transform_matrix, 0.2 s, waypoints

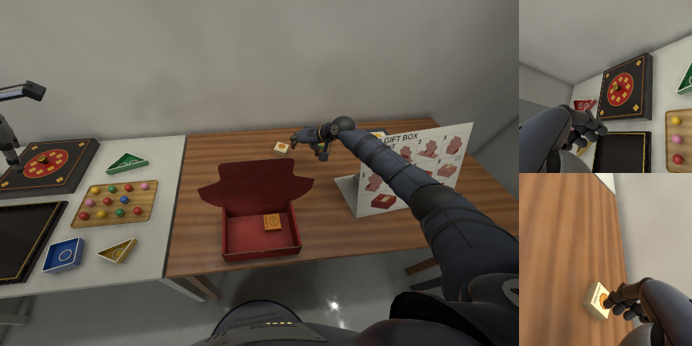R 679 -283 895, 26 -20 -94, 60 80 0, 84, tips 15 -3 124, 21 96 125, 4 96 125, -12 97 122, -27 96 106. L 529 499 1146, -16 21 -97, -81 -59 0, 84, tips 15 3 124, 21 -97 125, 3 -97 125, -13 -97 122, -27 -95 107. Base. Head -9 52. Camera 127 -11 1486, 61 -9 -79, -15 -99 0
right matrix: -0.753 0.603 0.262 0.679 0.570 0.797 -0.199 -0.283 -0.329 -0.001 -0.944 0.895; gripper: 0.084; thumb: 0.015 -0.003 0.124; index: 0.021 0.096 0.125; middle: 0.004 0.096 0.125; ring: -0.012 0.097 0.122; little: -0.027 0.096 0.106
left matrix: 0.565 -0.810 -0.156 0.529 -0.783 -0.586 0.209 0.499 -0.261 0.004 -0.965 1.146; gripper: 0.084; thumb: 0.015 0.003 0.124; index: 0.021 -0.097 0.125; middle: 0.003 -0.097 0.125; ring: -0.013 -0.097 0.122; little: -0.027 -0.095 0.107
base: 0.000 0.000 0.000
head: -0.150 0.901

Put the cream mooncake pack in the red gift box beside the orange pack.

right matrix: -0.753 0.604 0.263 0.678 0.570 0.797 -0.199 -0.284 -0.329 0.000 -0.944 0.896; middle: 0.004 0.097 0.125; little: -0.027 0.098 0.106
left matrix: 0.566 -0.810 -0.155 0.527 -0.782 -0.587 0.210 0.499 -0.261 0.003 -0.965 1.147; thumb: 0.015 0.002 0.124; index: 0.021 -0.096 0.125; middle: 0.004 -0.097 0.125; little: -0.028 -0.097 0.106
base: 0.048 0.001 0.053
head: -0.147 0.901
